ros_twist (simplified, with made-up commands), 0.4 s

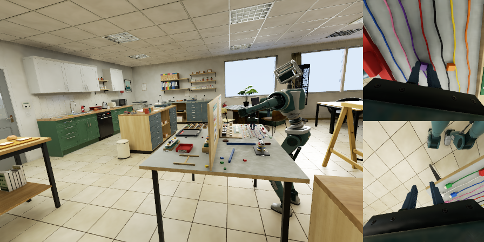R 310 -220 112, 0 0 -100, -26 97 0, 32. L 339 115 15, 0 0 -100, 100 9 0, 18. Base. Camera -557 1846 492, 77 -61 -19, -63 -78 -7

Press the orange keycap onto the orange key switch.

right_twist: {linear: {x: 0.005, y: 0.019, z: -0.001}, angular: {x: 0.00, y: 0.00, z: 0.00}}
right_gripper: {position: 0.032}
left_twist: {linear: {x: 0.000, y: 0.000, z: 0.020}, angular: {x: 0.00, y: 0.00, z: 0.00}}
left_gripper: {position: 0.000}
cmd_vel: {linear: {x: 0.000, y: 0.000}, angular: {z: 0.000}}
